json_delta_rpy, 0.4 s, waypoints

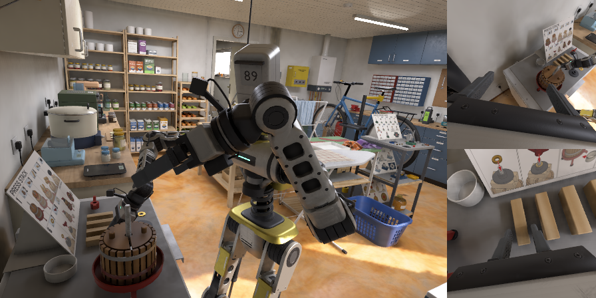R 495 -274 -3, 56 -15 -81, -27 -96 -1, 39. L 561 251 431, 49 -64 -59, -85 -49 -18, 110. Base. Camera 766 631 601, -64 -72 -28, -76 65 7

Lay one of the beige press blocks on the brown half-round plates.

{"right": {"position": {"x": 2.1, "y": -0.8, "z": -6.0}, "rotation": {"roll": 0.0, "pitch": -0.1, "yaw": 0.2}}}
